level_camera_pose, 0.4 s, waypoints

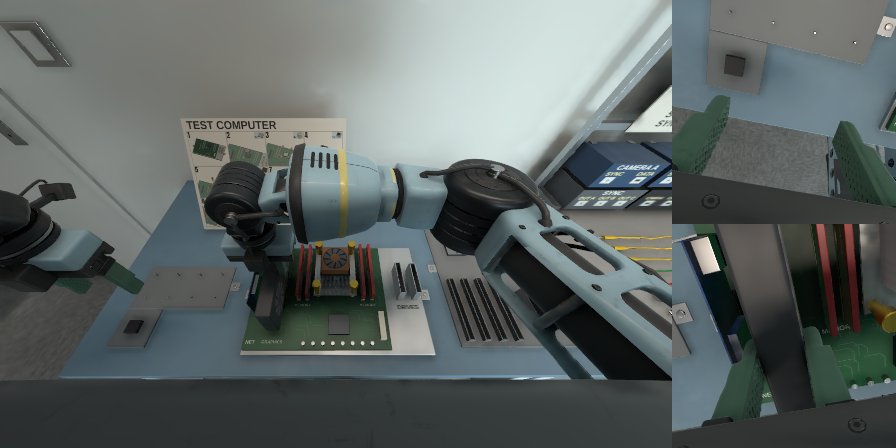R -130 416 223, 0 100 0, 100 0 0, 29. L -375 346 158, 1 100 0, 100 -1 -1, 78. Base. Head 0 50. Camera 524, 0 77 64, 100 0 0
R468604306500600500600500500029 L406587289501600500600499499078 B500500500 E500500

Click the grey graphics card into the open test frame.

R468606305500600499600500500000 L406587289500600501600500500079
